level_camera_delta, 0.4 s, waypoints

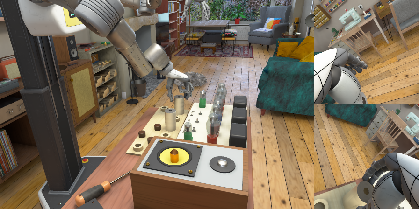R 77 400 981, -1 100 0, 94 1 34, 55, tips 13 15 134, 26 86 135, 7 86 136, -11 43 71. L 188 91 1268, 0 100 0, -100 0 9, 104, tips 9 10 133, 25 -112 135, 7 -113 135, -11 -113 131. Camera 488, -2 40 92, 100 5 0

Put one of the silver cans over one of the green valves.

R500507500500500500484t502508500i500491500m500491500r500500500 L500500500500500500500
